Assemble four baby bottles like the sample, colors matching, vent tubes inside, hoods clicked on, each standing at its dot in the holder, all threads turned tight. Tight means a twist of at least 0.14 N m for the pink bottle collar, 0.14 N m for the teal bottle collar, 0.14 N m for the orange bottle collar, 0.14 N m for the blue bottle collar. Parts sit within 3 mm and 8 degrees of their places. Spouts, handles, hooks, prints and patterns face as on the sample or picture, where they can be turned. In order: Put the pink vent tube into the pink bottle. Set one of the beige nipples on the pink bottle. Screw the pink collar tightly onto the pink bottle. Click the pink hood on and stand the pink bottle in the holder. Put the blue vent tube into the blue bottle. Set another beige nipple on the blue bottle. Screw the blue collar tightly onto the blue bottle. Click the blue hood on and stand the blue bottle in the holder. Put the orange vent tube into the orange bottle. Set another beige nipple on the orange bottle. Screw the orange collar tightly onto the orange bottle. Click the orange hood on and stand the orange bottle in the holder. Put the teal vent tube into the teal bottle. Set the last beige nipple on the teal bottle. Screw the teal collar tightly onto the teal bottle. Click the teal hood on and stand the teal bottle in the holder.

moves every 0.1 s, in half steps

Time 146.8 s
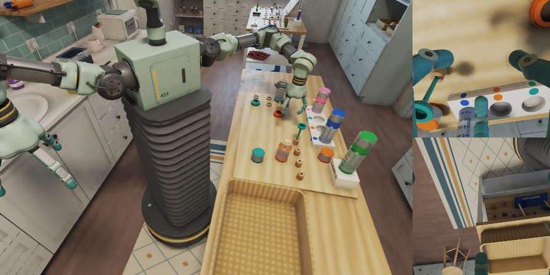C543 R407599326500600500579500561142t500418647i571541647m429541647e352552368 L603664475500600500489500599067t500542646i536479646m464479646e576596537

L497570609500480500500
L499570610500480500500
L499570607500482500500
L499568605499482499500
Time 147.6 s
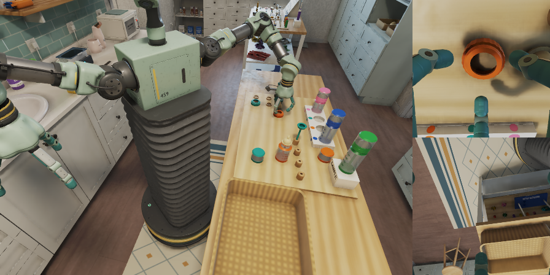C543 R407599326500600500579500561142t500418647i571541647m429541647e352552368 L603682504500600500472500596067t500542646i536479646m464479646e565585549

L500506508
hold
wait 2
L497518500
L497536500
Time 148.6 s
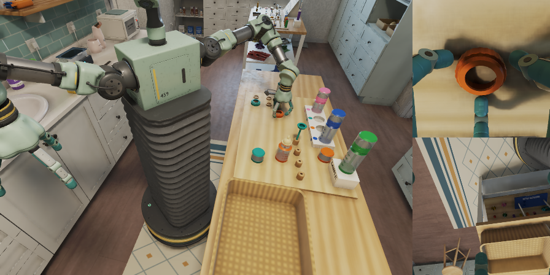C543 R407599326500600500579500561142t500418647i571541647m429541647e352552368 L603690504500600500472500596067t500542646i536479646m464479646e568588547

hold
hold
hold
Lt500492500i493504500m507504500
Lt500489500i490506500m510506500
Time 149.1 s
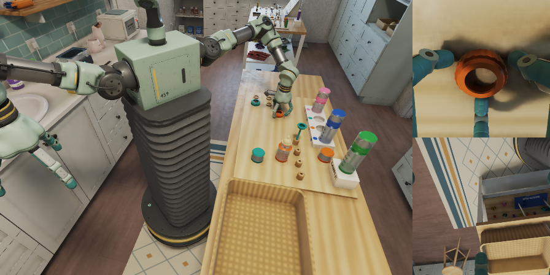C543 R407599326500600500579500561142t500418647i571541647m429541647e352552368 L603690504500600500472500596066t500541646i536480646m465480646e568588547

Lt500489500i490506500m510506500
Lt500499500i497501500m502501500
Lt500492497i488507496m512507496
Lt500484493i478512490m522513490
Lt500479492i474515487m527516487
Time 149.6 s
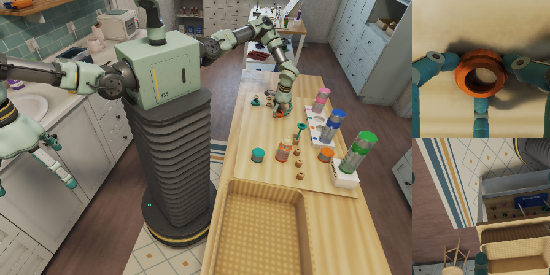C543 R407599326500600500579500561142t500418647i571541647m429541647e352552368 L603690504500600500472500596052t500534646i530483646m470483646e568588547

L499502501
L499486499i476514489
L497460494e489490511
L495430480500506500500e483486517
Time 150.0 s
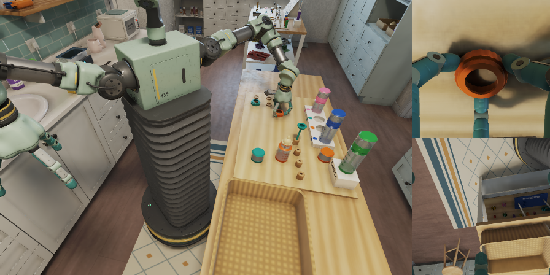C543 R407599326500600500579500561142t500418647i571541647m429541647e352552368 L603688504500600500472500596051t500533646i529483646m470483646e567587547

L489410457500514500500e486486514
L482408431500522500500e499494501
L480420408500526500500e517508480
L477436391500528500500
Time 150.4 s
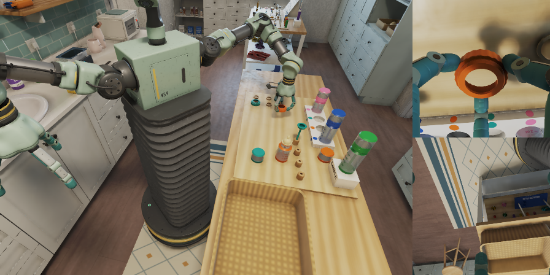C543 R407598326500600500579500561142t500418647i571541647m429541647e352551368 L601674494500600500482500598051t500533646i529483646m471483646e566586548

L474450382500528500500
L473454378499530501500
L473458375499528501500
L473460375500528500500
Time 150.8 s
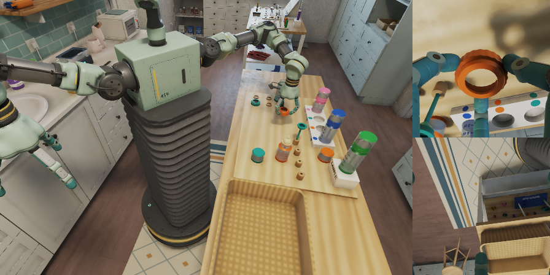C543 R407599326500600500579500561142t500418647i571541647m429541647e352552368 L597665475500600500498500600051t500533646i529483646m471483646e574594540

L473460375500528500500e556564403
L472460377500528500500
L473458378500528500500
L473460378500528500500
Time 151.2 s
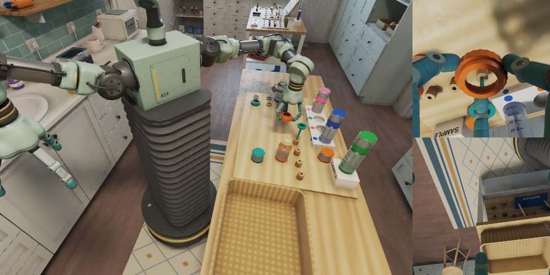C543 R407599326500600500579500561142t500418647i571541647m429541647e352551368 L593659454500600500514500599051t500533646i529483646m471483646e583604523

L473460378500528500500
L473462375500528500500
L473466375500528500500
L474480388499526499500
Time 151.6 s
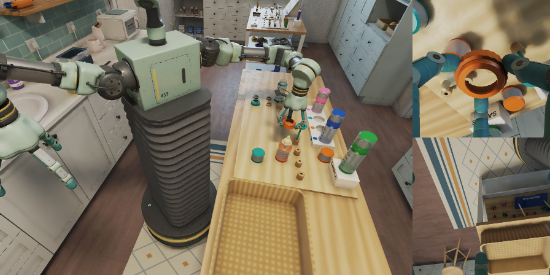C543 R407599326500600500579500561142t500418647i571541647m429541647e352552368 L589652433499600500530500595051t500533646i529483646m471483646e589607502

L480500411499522499500m525516488
L485512442499516499500
L493512470
hold
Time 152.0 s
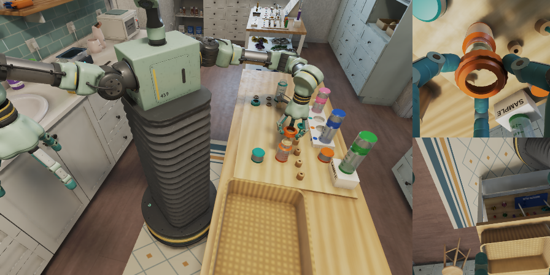C543 R407599326500600500579500561142t500418647i571541647m429541647e352552368 L586652421500600500540500592051t500533646i529483646m470483646e590608490

hold
L499502501
hold
L499506501
L499524501
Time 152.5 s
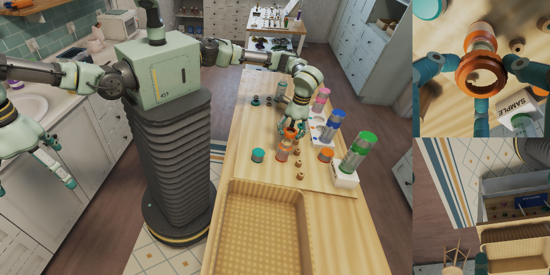C543 R407599326500600500579500561142t500418647i571541647m429541647e352552368 L586653420500600500540500592051t500533646i529483646m470483646e590608489

L499546501
L499564501
L499570501
L499560501
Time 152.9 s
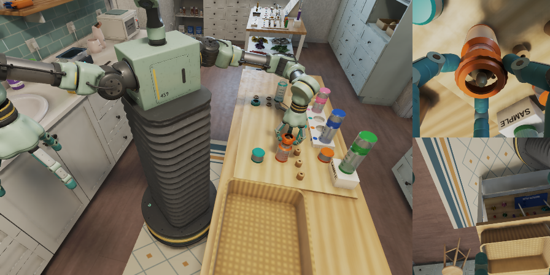C543 R407599326500600500579500561142t500418647i571541647m429541647e352552368 L586663420500600500540500592051t500533646i529483646m470483646e589613490

L499546501
L499528501
hold
hold
